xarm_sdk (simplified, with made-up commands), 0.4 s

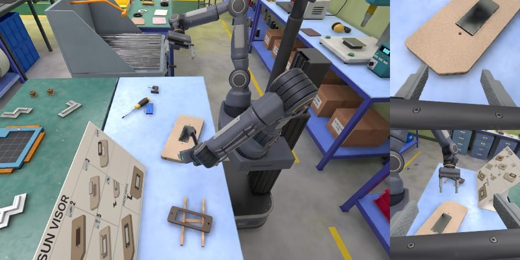R 382 -155 344, -5 96 -27, 95 13 28, 110. L 362 217 79, 20 -65 -73, -95 -30 0, 76. Camera 415 802 787, -9 -71 -70, -100 9 4
right.set_servo_cartesian([382.0, -154.9, 343.6, 134.1, -66.9, 141.3])
right.set_gripper_position(850)
left.set_servo_cartesian([361.6, 217.3, 79.3, -179.9, -42.8, -72.8])
left.set_gripper_position(589)

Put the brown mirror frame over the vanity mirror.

right.set_servo_cartesian([382.1, -154.9, 343.5, 134.1, -66.8, 141.3])
left.set_servo_cartesian([359.8, 305.3, 79.3, -179.9, -42.4, -54.9])
